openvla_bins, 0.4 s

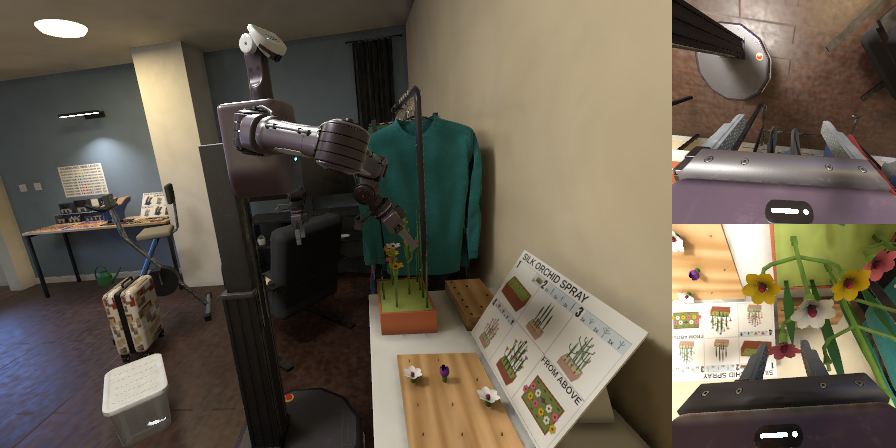R 227 55 985, 66 73 17, 1 -24 97, 47. L -160 66 1503, 10 97 24, 4 -24 97, 110. Base. Camera 614, -10 -97 -24

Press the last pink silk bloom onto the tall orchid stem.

127 118 128 128 128 128 86 128 128 129 128 128 128 255 128 128 128
